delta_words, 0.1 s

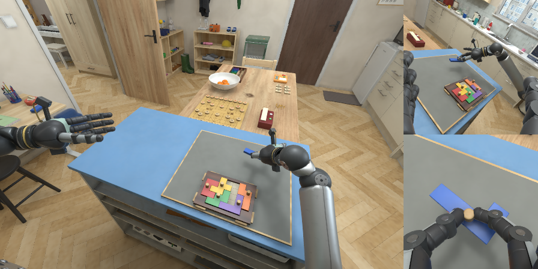R 249 537 506, -7 68 73, 99 -4 14, 7, tips 0 -16 144, 23 103 128, 0 9 145, -23 97 134. L -271 298 371, 96 7 28, 29 -35 -89, 126, tips 0 76 145, 23 -74 147, 0 -74 147, -23 -74 147. Camera 1493, 0 65 76, 100 0 0

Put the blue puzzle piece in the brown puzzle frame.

R left 3 near 4 ccw 9 close 7t500518491i500500500m500472484r500502498 L right 0 tipaway 0
